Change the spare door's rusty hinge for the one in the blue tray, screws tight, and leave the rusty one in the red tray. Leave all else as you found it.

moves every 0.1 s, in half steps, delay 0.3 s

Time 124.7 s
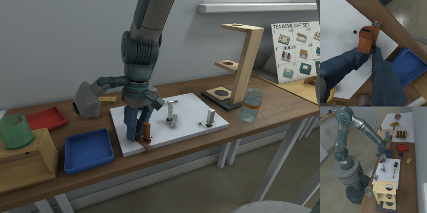C532 R480590346487598488427482434009e525454303

R498456504
R498440508
R502434515
R509438518
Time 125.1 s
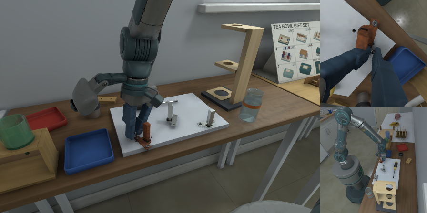C532 R480586346487598488427482434009e526453300

R516452518
R519468519
R517484513
R510494505
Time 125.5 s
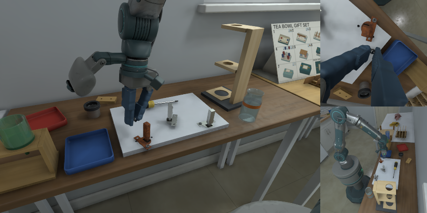C532 R480574349487598488427482434009e531450296

hold
hold
hold
R510486508502512499500
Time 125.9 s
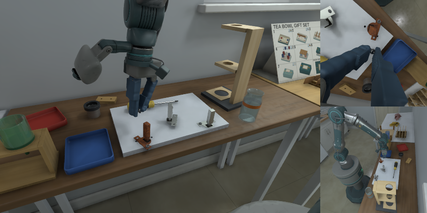C532 R483571352487598488427482434009e532449296

R522474519502524499500
R539462535502538499500
R549460544500550500500
R567466562502568499500
R581480572502582499500
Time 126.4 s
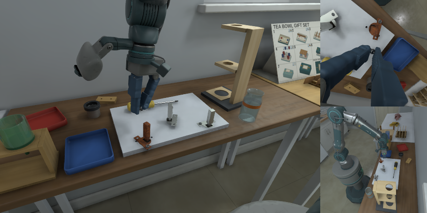C532 R485568354486599490420483442009e535448294

R585494579502586499500
R583504575501584502500
R569514565503572501500
R557520549503558501500
